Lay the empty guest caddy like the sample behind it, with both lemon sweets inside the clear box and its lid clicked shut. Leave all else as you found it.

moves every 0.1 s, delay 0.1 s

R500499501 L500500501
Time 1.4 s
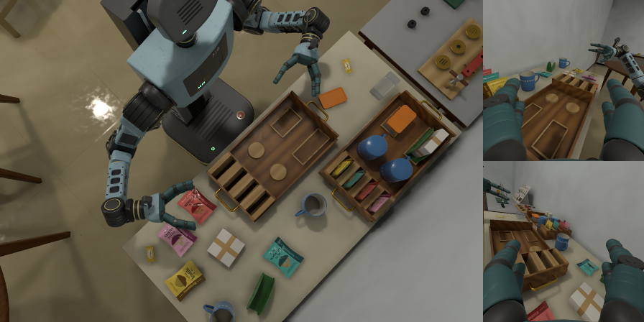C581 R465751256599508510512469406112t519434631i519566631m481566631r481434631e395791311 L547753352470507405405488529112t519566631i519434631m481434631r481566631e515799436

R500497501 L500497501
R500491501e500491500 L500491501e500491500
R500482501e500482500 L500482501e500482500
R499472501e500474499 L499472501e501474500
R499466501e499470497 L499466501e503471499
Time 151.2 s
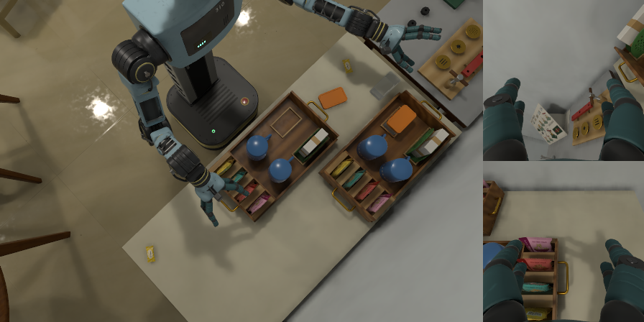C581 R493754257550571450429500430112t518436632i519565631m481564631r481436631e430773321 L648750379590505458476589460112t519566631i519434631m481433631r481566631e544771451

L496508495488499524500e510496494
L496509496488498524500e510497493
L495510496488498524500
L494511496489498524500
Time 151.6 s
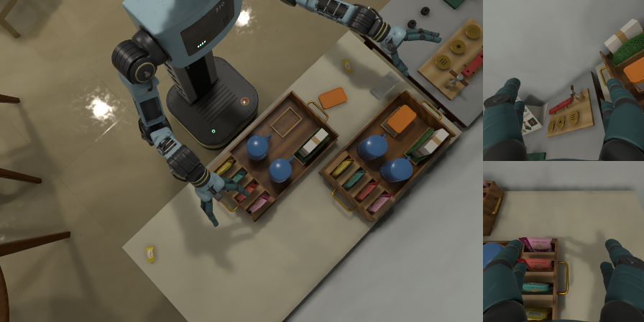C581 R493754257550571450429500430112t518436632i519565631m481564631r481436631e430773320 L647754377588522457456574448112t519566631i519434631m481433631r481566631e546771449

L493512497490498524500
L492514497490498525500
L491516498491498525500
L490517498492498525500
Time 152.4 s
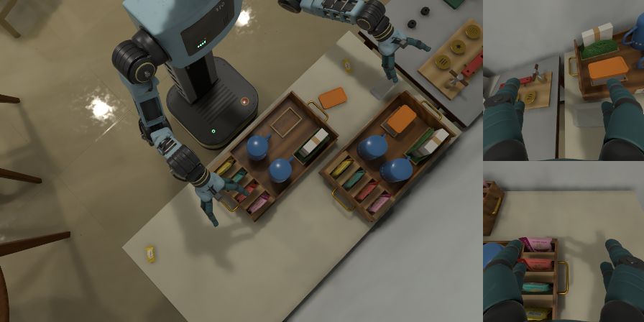C581 R493754257550571450429500430112t518436632i519565631m481564631r481436631e430773320 L641765375569555454431531434112t519566631i519434631m481433631r481566631e549770442

L489523498495497526500
L489526499496497526500
L489530499497498524500
L491533499498498518500e501499495
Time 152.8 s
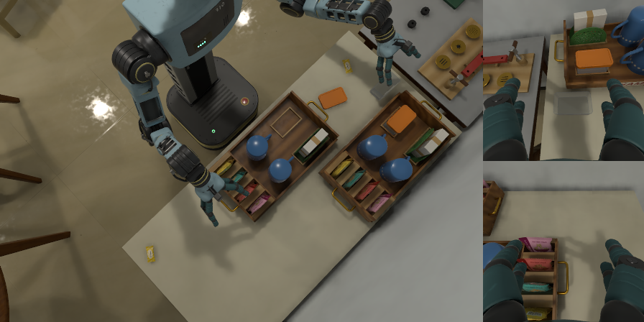C581 R493754257550571450429500430112t518436632i519565631m481564631r481436631e430773320 L638773375554569452428508431112t519566631i519434631m481433631r481566631e551770438

L494533500499499511500
L497524500
L498514501500500502500
L499505501
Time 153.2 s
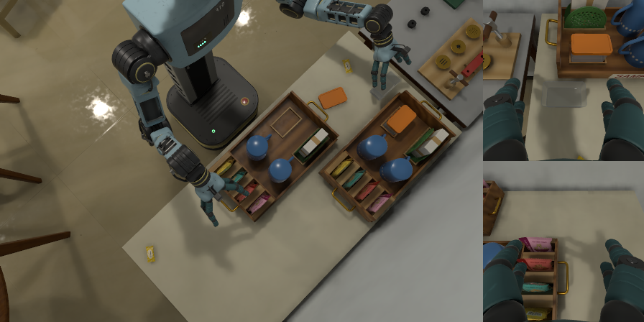C581 R493754257550571450429500429112t518436632i519565631m481564631r481436631e430773320 L636782374547574452428500430112t519566631i519434631m481433631r481566631e550770438

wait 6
L500499501
hold
hold
hold
L501509498
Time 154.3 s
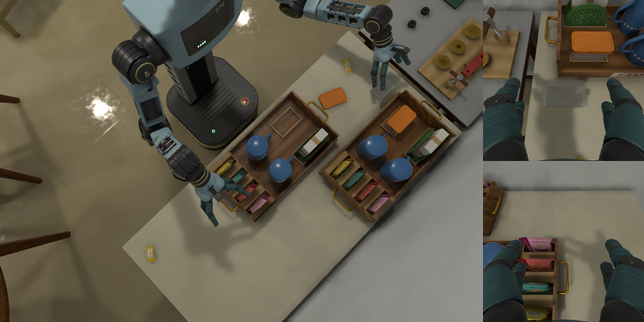C581 R493754257550571450429500430112t518436632i519565631m481564631r481436631e430773320 L637782375547574452428500430112t519566631i519434631m481433631r481566631e550770438

L502520496
L503531495
L503536494
L503535495
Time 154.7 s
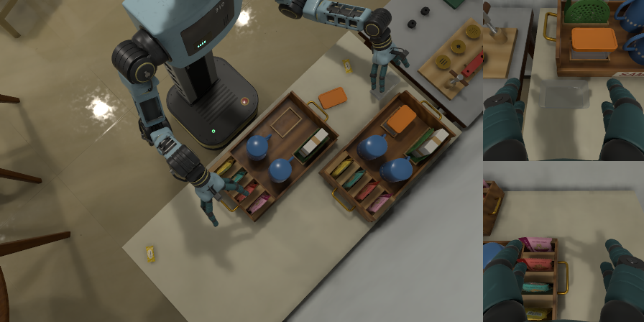C581 R493754257550571450429500429112t518436632i519565631m481564631r481436631e430773320 L637788373547574452428500430112t519566631i519434631m481433631r481566631e549771437

L503532495
L502527496
L501522497
L501514499
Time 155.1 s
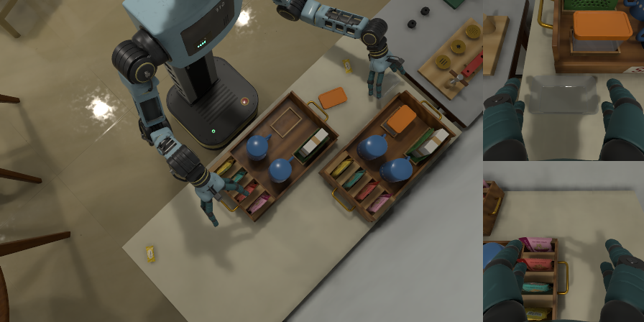C581 R493754257550571450429500429112t518436632i519565631m481564631r481436631e430773320 L639798372547574452428500430112t519566631i519434631m481433631r481566631e547772436

L500507500
hold
hold
hold
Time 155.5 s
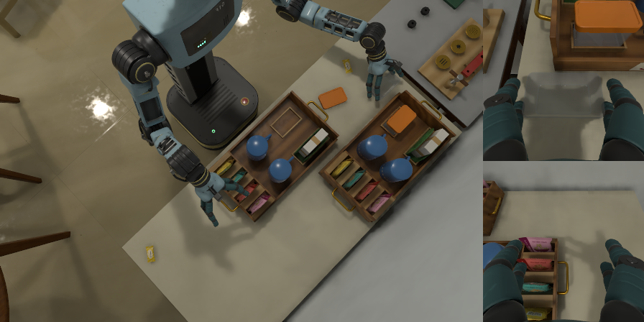C581 R493754257550571450429500429112t518436632i519565631m481564631r481436631e430773320 L639801371547574452428500430112t519566631i519434631m481433631r481566631e547772435

Lt500494500i500506500m500506500r500494500
Lt500488500i500512500m500512500r500488500
Lt500489500
Lt500489499i500510499m500510499r500490499
Lt500501500i500499500m500499500r500500501
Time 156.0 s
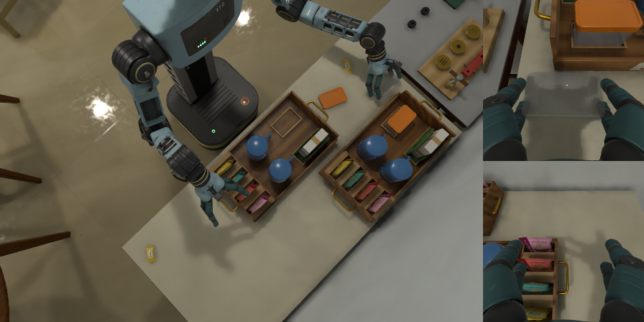C581 R493754257550571450429500430112t518436632i519565631m481564631r481436631e430773320 L639801371547574452428500430094t519555631i519444632m481444631r481555631e547772435

Lt500499501i500504502m500504502r500496502
Lt500495502i500510503m500510503r500490503
Lt500492501i500512502m500513502r500487501
hold
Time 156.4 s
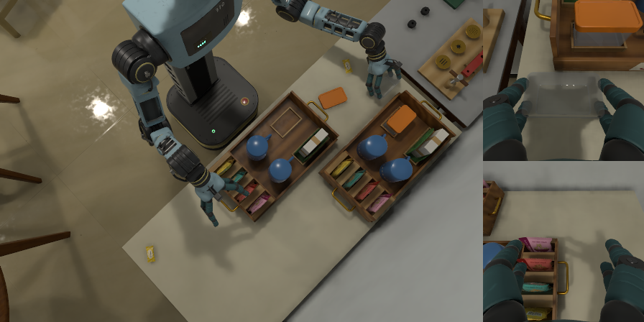C581 R493754257550571450429500430112t518436632i519565631m481564631r481436631e430773320 L639801371547574452428500430090t519553632i519447633m481446632r481553632e547772435

hold
Lr500489502
hold
L499497500
L499487500
L499475500
L495461499
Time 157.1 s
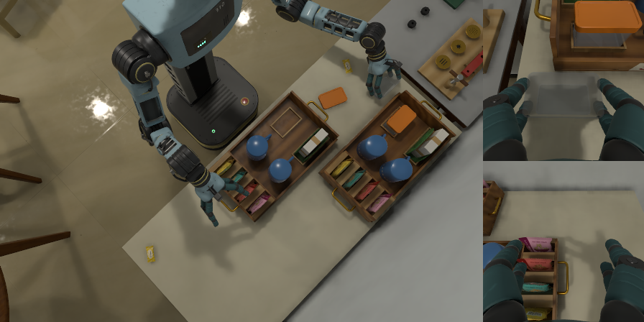C581 R493754257550571450429500430112t518436632i519565631m481564631r481436631e430773320 L639799371547574452428500430089t519552632i519447633m481447632r481553632e547772435

L489450497
L476446492
L463446488
L450452483
